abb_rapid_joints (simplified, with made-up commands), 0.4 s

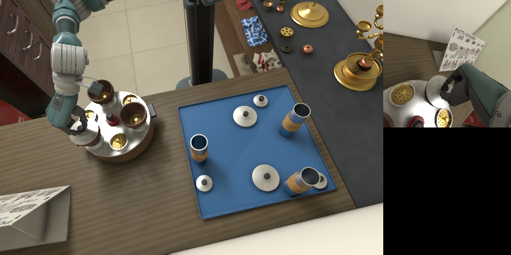R joints 122 102 -111 101 -126 79 -125, 411 -610 190, 2 -2 -100, 56 -82 3, 7, tips 16 29 124, 16 57 126, 7 45 63, -10 43 56, -22 42 51. Torso joints 651. Base. Camera 825 -373 811, -41 12 -90, 37 93 -5
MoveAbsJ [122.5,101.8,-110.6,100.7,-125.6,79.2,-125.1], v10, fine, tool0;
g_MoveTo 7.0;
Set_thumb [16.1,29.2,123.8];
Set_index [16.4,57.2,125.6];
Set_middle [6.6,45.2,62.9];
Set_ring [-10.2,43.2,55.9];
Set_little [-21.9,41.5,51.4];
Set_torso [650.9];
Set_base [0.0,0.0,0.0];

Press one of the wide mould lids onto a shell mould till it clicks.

MoveAbsJ [121.9,101.8,-111.1,100.6,-125.8,78.2,-124.5], v10, fine, tool0;
g_MoveTo 0.0;
Set_thumb [18.4,57.3,113.1];
Set_index [21.2,29.0,111.7];
Set_middle [6.6,44.6,63.1];
Set_ring [-10.5,42.7,56.0];
Set_little [-21.3,40.8,51.6];
